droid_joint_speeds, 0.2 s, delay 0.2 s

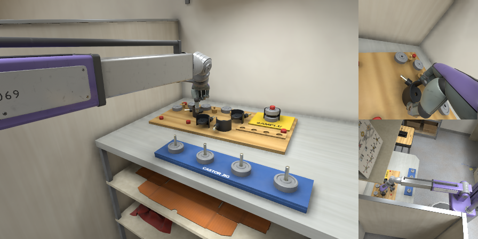R joints 2 85 304 23 -55 -41, 920 50 52, 0 0 -100, 86 52 0, 29, tips 15 12 122, 15 78 123, 6 34 81, -8 30 73, -17 31 64. Torso joints 598. Base. Camera 167 -401 365, 74 55 -39, 57 -82 -7

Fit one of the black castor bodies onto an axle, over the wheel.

[0.00, 0.15, -0.019, -0.07, -0.13, 0.12, 0.86, 0.000, 0.000, 0.000, 0.004, -0.006, -0.001, 0.000, -0.003, -0.011, 0.001, -0.003, -0.010, -0.004, 0.000, -0.007, 0.000, 0.000, 0.000, 0.00]
